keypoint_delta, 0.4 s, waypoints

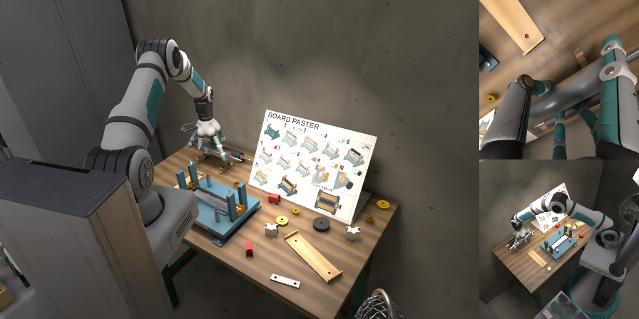R -190 759 1224, 0 100 1, 61 -1 79, 35, tips 0 -27 146, 99 -32 141, 13 21 146, -13 21 146, -98 -32 141. Base. Camera 841, -5 56 83, 100 9 0

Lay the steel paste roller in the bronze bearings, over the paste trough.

R507434423510499512491500488t500526484i494502503m492479489r508480489l508502504 B500500500
